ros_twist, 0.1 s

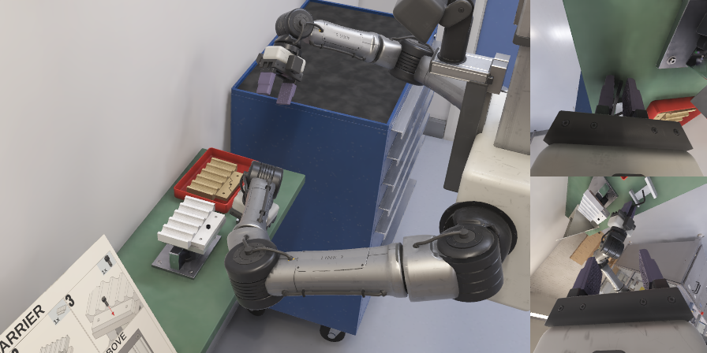R 569 -216 274, -2 71 -70, -50 -62 -61, 59. L 542 -13 17, 21 -2 -98, 97 -9 21, 17. Base. Camera 24 1215 1205, 29 -74 -61, -92 -39 3

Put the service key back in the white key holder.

right_twist: {linear: {x: 0.000, y: 0.000, z: 0.000}, angular: {x: 0.00, y: 0.00, z: 0.00}}
right_gripper: {position: 0.059}
left_twist: {linear: {x: -0.010, y: -0.001, z: 0.060}, angular: {x: 0.00, y: 0.00, z: 0.00}}
left_gripper: {position: 0.017}
cmd_vel: {linear: {x: 0.000, y: 0.000}, angular: {z: 0.00}}
